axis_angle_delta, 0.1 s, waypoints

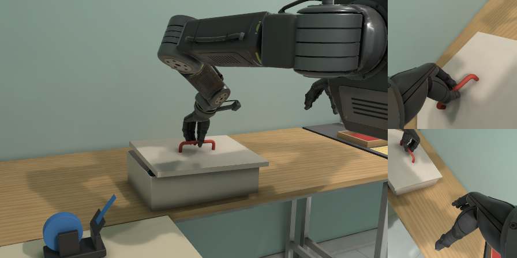R 490 -271 241, 0 0 -100, 99 17 0, 81, tips 12 -11 103, 17 85 105, 3 89 105, -11 91 102, -23 88 86. L 652 63 144, 3 7 -100, -99 16 -2, 2, tips 13 -29 105, 18 -43 106, 3 -44 103, -10 -45 102, -23 -43 91. Base. Camera -355 697 492, 83 -51 -25, -52 -85 0

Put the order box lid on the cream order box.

right position: 0.0 0.0 0.0; rotation: -1.00 -0.06 0.05 0.1; thumb: 0.1 0.0 0.0; index: 0.0 0.4 -0.2; middle: 0.0 0.0 0.0; ring: 0.0 0.0 0.0; little: 0.0 0.0 0.0
left position: 0.0 0.0 0.1; gripper: 0.0; thumb: 0.0 -1.4 -0.4; index: -0.1 0.9 -0.4; middle: 0.0 0.5 -0.2; ring: 0.0 0.1 -0.1; little: 0.0 0.0 0.0
base: -0.1 0.0 0.0
